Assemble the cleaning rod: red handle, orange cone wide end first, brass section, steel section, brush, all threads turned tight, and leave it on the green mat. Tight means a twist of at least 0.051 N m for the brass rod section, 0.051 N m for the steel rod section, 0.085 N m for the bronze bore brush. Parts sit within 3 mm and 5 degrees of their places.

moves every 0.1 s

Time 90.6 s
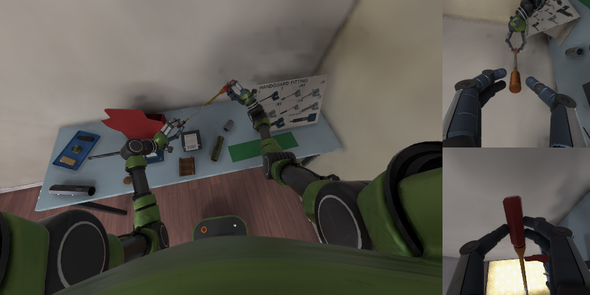C562 R511656425428503570503600499019t500482644i512517646m488518646e553639305 L451661365569495572512599495032t500525646i512476646m488476647e442655245

L499498497452504451500
L499498497452504451500
L499499497453504451500
L500499498453504452500
L500499498453504452500
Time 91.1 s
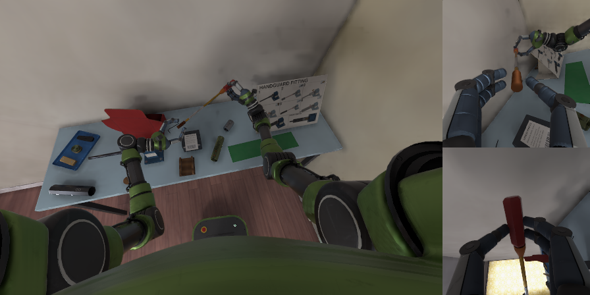C562 R511656425428503570503600499019t500482644i512517646m488518646e553639305 L451660365569496572567541438032t500525646i512476646m488476647e436653256

L500499498453503452500
L500499498453503451500
L501499498453503451500
L501499498453503451500
L500499498452503451500
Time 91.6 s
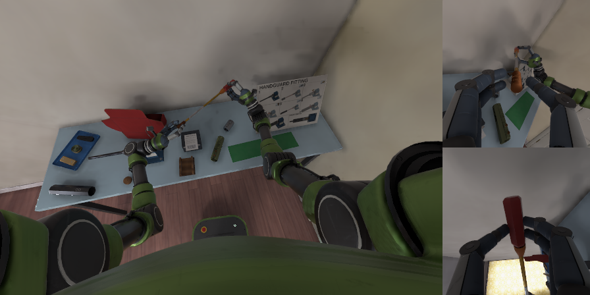C562 R511656424428503570503600499019t500482644i512517646m488518646e553639305 L451660365569496572558444441032t500525646i512476646m488476647e436652258

L500500498452503451500
L500499498453503451500
L501499498453502451500
L501498498453502451500
L500498498453502451500
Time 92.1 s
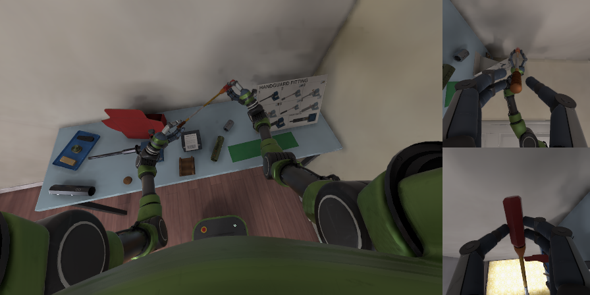C562 R511656425428503569503600499019t500482644i512517646m488518646e553639305 L451660365570497571502400494032t500525646i512476646m488476647e442654247

L500498498453502451500
L500499499453502452500
L500499499454502453500t500497500i500502501m500503500
L500499500459501458500t500496500i500504501m500505500
L500499500465500464500i500505500
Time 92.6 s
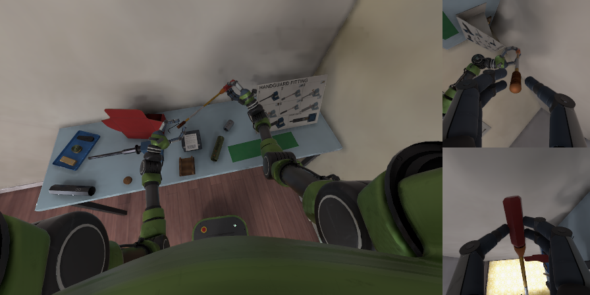C562 R511656425428503569503600499019t500482644i512517646m488518646e553639305 L451660365571497570438449560028t500523646i512477647m488478647e446655234

L499499500477499476500t500495499i500504499m500504499
L498498500488499487500t500499500i500502500m500501500
hold
hold
hold
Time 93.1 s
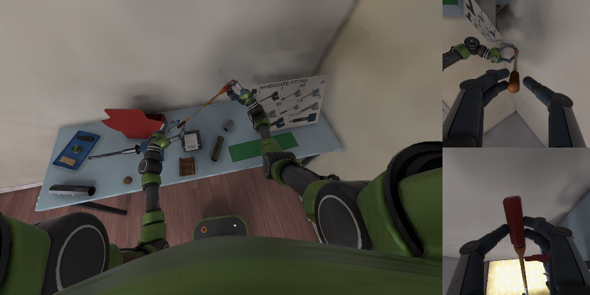C562 R511656425428503570503600499019t500482644i512517646m488518646e553639305 L450660366570496572430477567023t500520646i512481647m488480647e447654231

hold
Lt500495500i500506500m500505500
hold
Lt500495500i500506500m500506500
Lt500495500i500506500m500506500
Lt500495500i500506500m500506500
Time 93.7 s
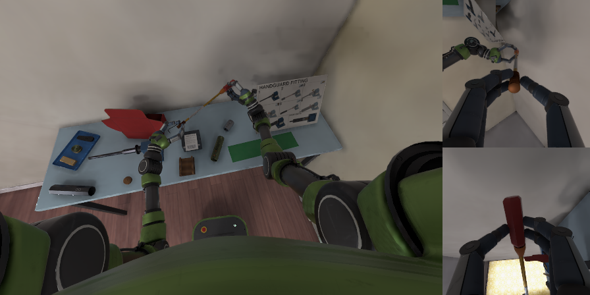C562 R511656425428503570503600499019t500482644i512517646m488518646e553639305 L451660366570496572430476567010t500514646i512487647m488487647e447654231

Lt500497500i500506500m500506500
Lt500494498i500505498m500505498
Lt500486493i500510495m500510495
Lt500479489i500515492m500515492
hold
